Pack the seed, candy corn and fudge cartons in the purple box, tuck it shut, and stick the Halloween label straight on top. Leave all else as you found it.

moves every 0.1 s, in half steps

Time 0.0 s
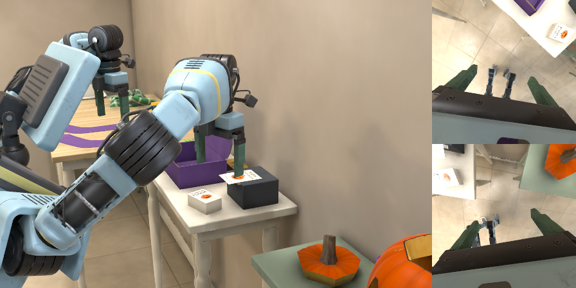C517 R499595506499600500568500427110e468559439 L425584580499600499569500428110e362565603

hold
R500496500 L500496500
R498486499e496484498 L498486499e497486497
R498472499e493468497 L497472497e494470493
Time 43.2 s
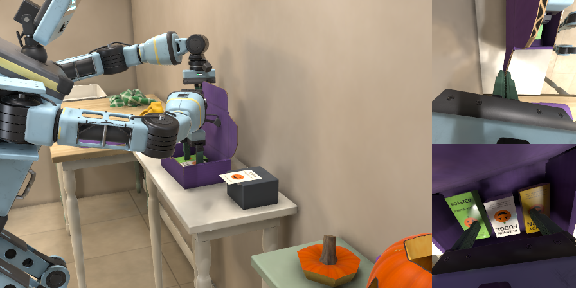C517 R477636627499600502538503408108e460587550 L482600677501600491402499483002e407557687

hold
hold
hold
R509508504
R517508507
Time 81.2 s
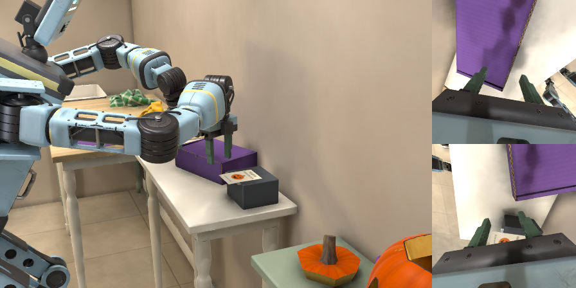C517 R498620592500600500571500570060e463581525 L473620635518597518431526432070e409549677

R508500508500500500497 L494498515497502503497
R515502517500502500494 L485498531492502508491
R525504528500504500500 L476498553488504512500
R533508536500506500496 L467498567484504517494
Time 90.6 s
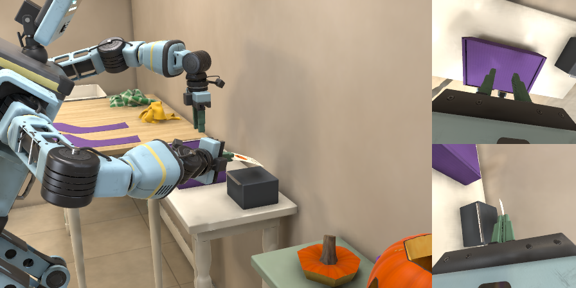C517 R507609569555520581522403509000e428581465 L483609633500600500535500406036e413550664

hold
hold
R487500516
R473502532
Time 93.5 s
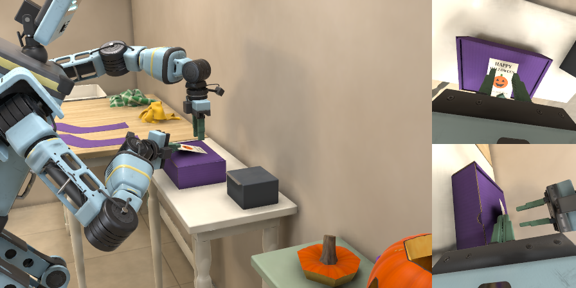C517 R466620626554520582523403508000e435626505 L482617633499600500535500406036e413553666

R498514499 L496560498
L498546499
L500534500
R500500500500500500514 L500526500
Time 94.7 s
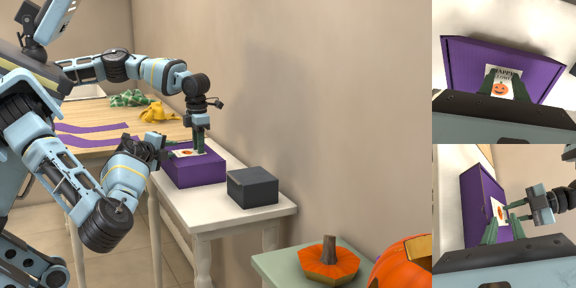C517 R463617617551521584525404509034e435623497 L482627633500600500535500406036e414559667

R519458424502478516500
R527454427502474520524
R528460440503478519500 L498506499
R523468456503486512500 L498498499e498490499
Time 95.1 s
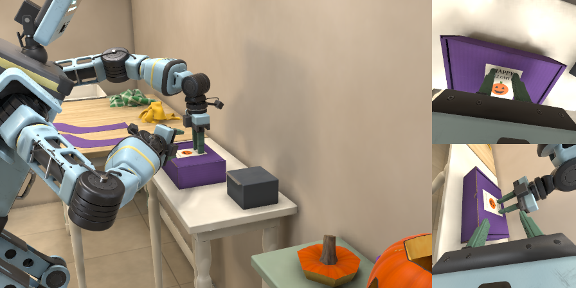C517 R468609603534525591535407512065e436599477 L482627633500600500535500406036e414559667

R517474464502488510500 L496490498
R515476465502488510500 L496484498500500500500
R512480471503492508500 L496484498
R508490486e495480491
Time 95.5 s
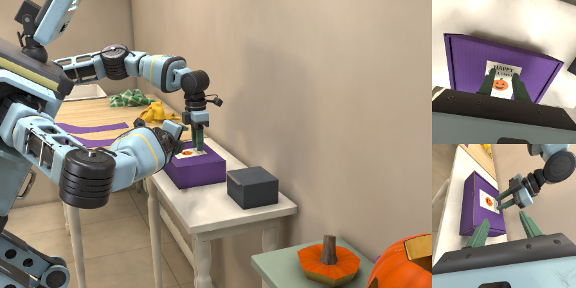C517 R471604596526525593540409513065e435584471 L481624633500600500535500406036e414556667

Re496510498
Re495524502
Re493526501
Re493526501
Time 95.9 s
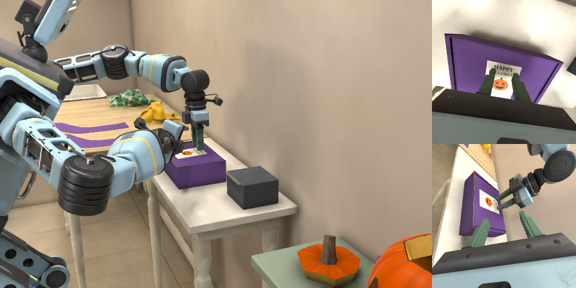C517 R470605596526525593540409513065e433587471 L481624633500600500535500406036e414556667

R500502500498498499500e492532503
Re491534505
R499500502500500500500e491536505
Re491538507
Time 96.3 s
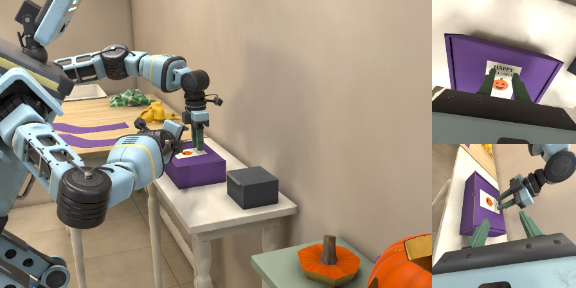C517 R470605596525525593540409514065e432594471 L481624633500600500535500406036e414556667

Re488542508
Re486544512
Re485550515
Re481556518
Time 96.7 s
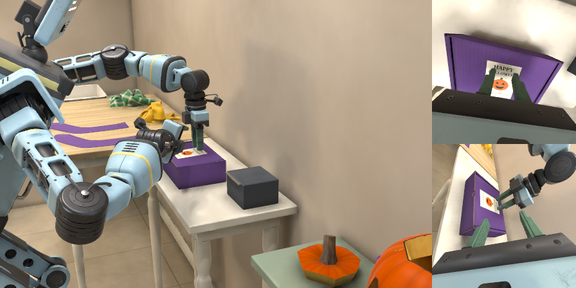C517 R470605596525525593540409514065e429604474 L481624633500600500535500406036e414556667

R499500502e481560525
Re479562528
R506494492499496502517e481550525 L493500497
R516480468501488509500e490514502 L475498492
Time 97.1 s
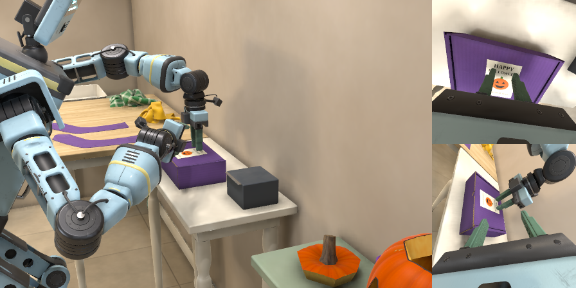C517 R471604595523526594541410515078e425616479 L480624632500600500535500406036e413556668

R522468448503484514519e497486486 L462496486
R521466450503484512500 L467508486
R515474465502486510500 L482518492
R510486482 L492526499
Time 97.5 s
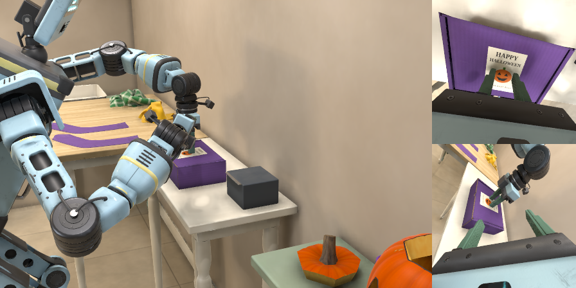C517 R475598585510525596547413518090e425613476 L474626630500600500535500406036e412554672

L498524499
L500514500
L500510500
L498496499
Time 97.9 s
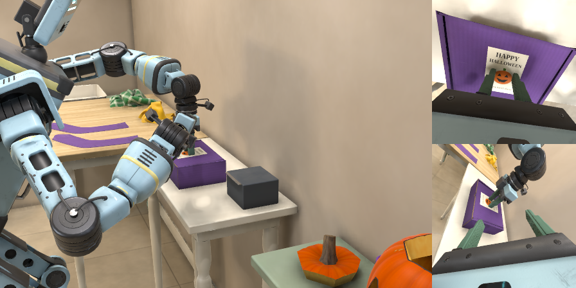C517 R475597585510525596547413518090e425613476 L474627630500600500535500406036e412554672

L491480496
L474476489e489470511
L457486484
L464506487
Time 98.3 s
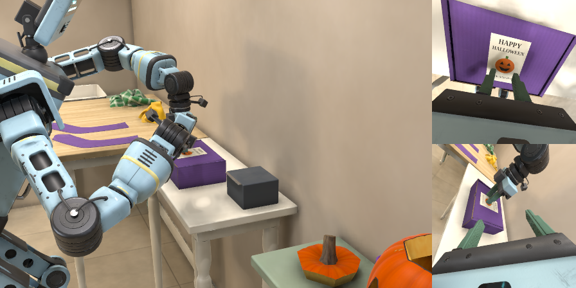C517 R475597585510525596547413518090e425613476 L468624628500600500535500406036e410550674

R500500500 L482518492
L494526498
L498526499
L498516499
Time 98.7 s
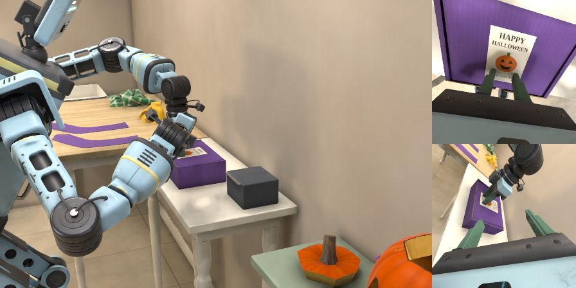C517 R475597585510525596547413518090e425613476 L466627627501600500535500406036e410551676

hold
hold
hold
L498498499
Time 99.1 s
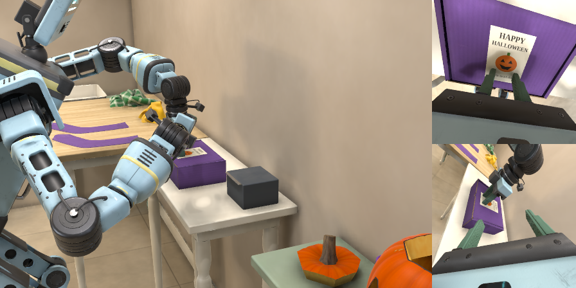C517 R475597585510525596547413518090e425613476 L466627627501600500535500406036e410551676

L499480502499500502510
L502448510
L505426519500500500526e486460507
L507420534
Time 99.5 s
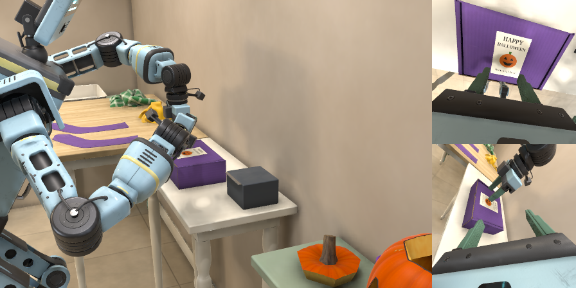C517 R475597585510525596547413518090e425613476 L467616630500600500535500406067e409546677

L510422543500500500531
L510426548
L509432545500500500516
L507448534
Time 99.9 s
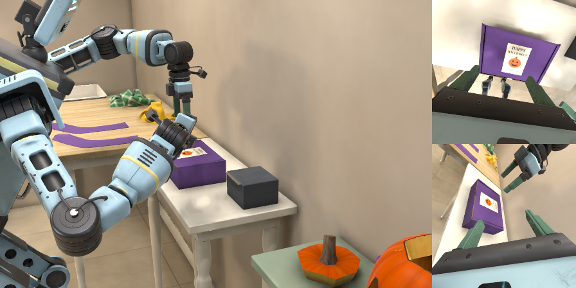C517 R475597585510525596547413518090e425613476 L469600640500600500535499406100e405541681

L505466524
L502482512
hold
hold
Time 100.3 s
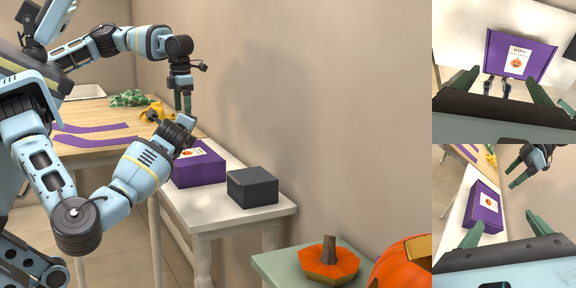C517 R475597585510525596547413518090e425613476 L470597642500600500535499406100e404539682

hold
hold
hold
hold
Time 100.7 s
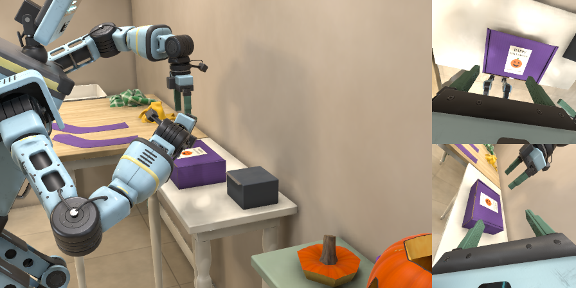C517 R475597585510525596547413518090e425613476 L470597642500600500535500406100e404539682

hold
hold
hold
hold
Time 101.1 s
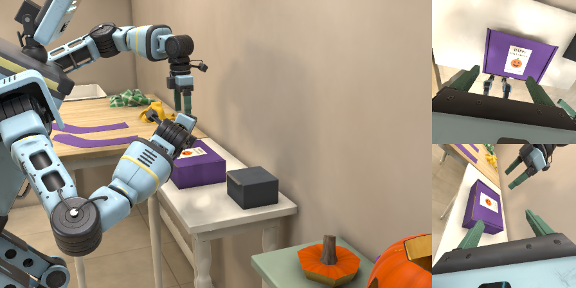C517 R475597585510525596547413518090e425613476 L470597642500600500535500406100e404539682

done
